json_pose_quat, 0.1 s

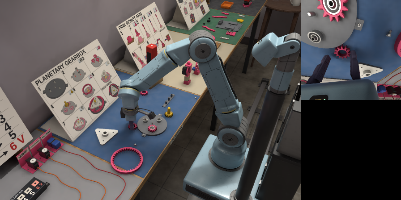R 454 182 28, 0 1 -100, -44 90 1, 54. Base. Camera -79 922 900, 40 -67 -62, -87 -50 -1
{"arm": {"position": [0.454, 0.182, 0.028], "rotation": [0.001, -0.227, 0.974, 0.003], "gripper": 0.054}, "base": [0.000, 0.000, 0.000]}

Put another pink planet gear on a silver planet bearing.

{"arm": {"position": [0.454, 0.182, 0.016], "rotation": [0.002, -0.227, 0.974, 0.003]}}
